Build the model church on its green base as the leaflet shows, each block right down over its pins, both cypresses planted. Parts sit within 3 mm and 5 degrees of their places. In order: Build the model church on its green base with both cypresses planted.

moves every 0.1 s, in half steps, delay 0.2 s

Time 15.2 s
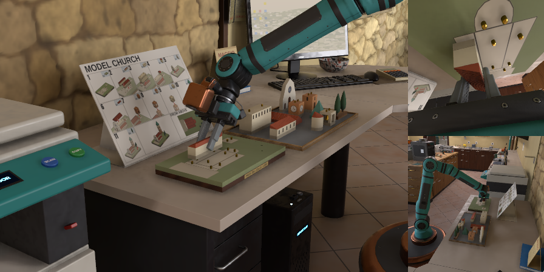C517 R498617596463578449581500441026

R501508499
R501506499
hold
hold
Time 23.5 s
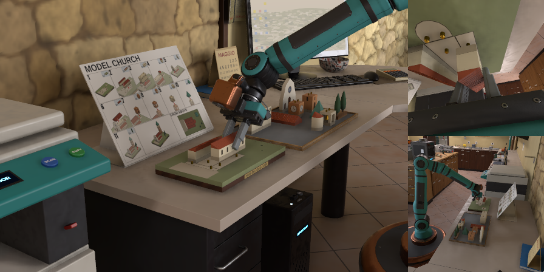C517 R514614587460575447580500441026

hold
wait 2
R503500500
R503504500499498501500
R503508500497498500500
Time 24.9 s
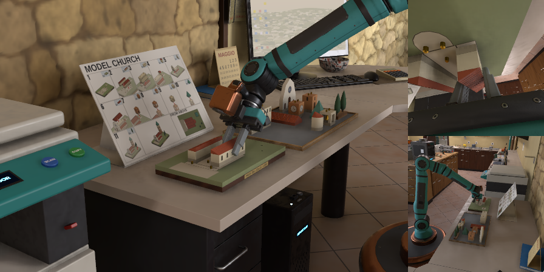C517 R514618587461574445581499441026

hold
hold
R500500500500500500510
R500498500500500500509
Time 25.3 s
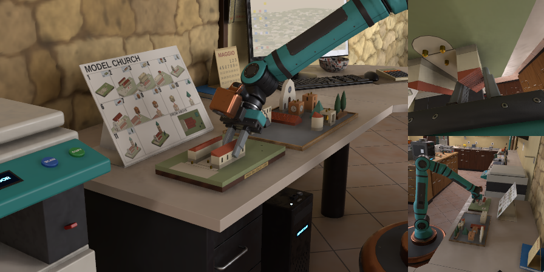C517 R514619587461574446581500441026

hold
R503496500
hold
hold
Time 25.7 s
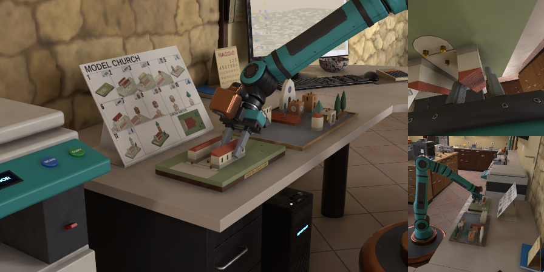C517 R514619587461574446581500441035

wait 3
R501482499
R501464501
R504440507
R509426522
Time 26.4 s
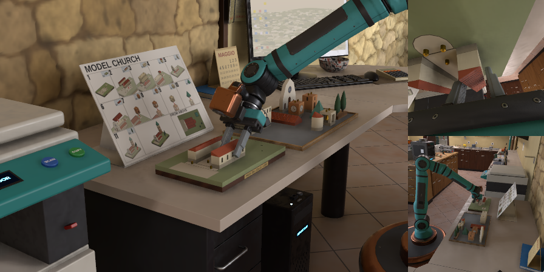C517 R514616587461574446581500441035

R518426553
R529440587499500501525
R536458613
R541470624499500501500
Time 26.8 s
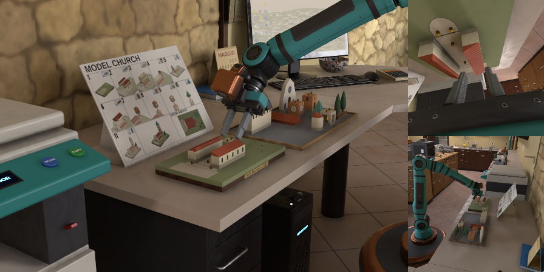C517 R517605595461574445581500441035

R542480628499500501500
R545486631
R545490631
R544492633500500500500
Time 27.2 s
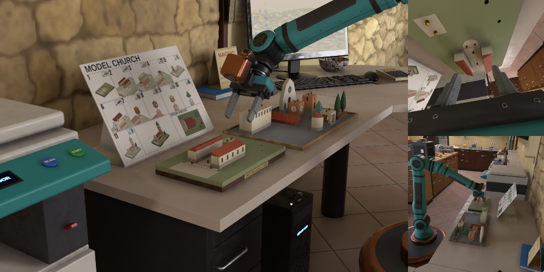C517 R523601614460573444581500441060

R542494631499500501500
R543496631
R543498631
R544500633500500500500
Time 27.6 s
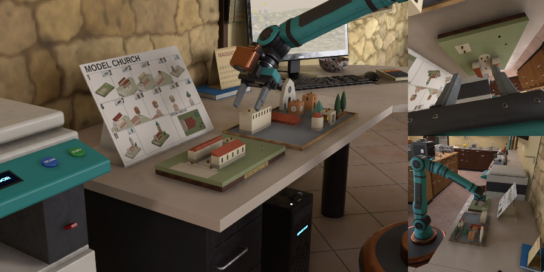C517 R531599640459572444581500441060

R544504630
R543508628499502501500
R539512615
R533518599
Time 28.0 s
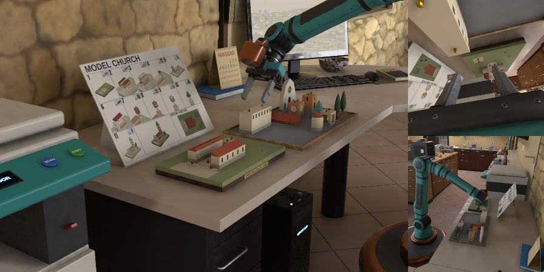C517 R538600663458571443581500441060

R524520568
R515522540
R506514516
R504506504
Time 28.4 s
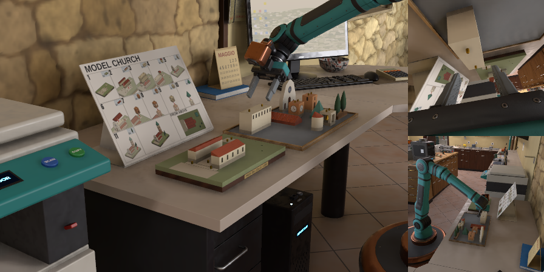C517 R543603677458571443580500441060

hold
hold
R495506491
R489516483
R483534475
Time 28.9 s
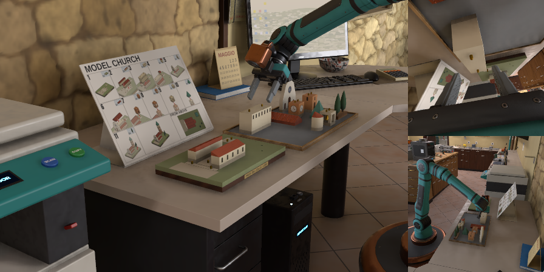C517 R543605678458571443580500440060

R483546472
R487544477
R492534486
R499516493
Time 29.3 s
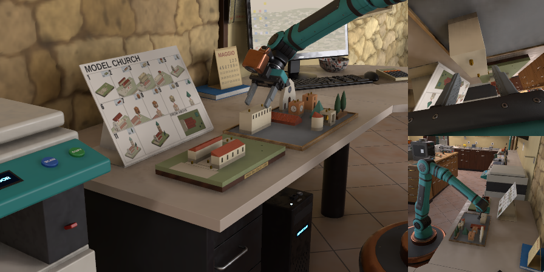C517 R540611674458571443580500440060

R501506499
hold
R501498499500498500493
hold
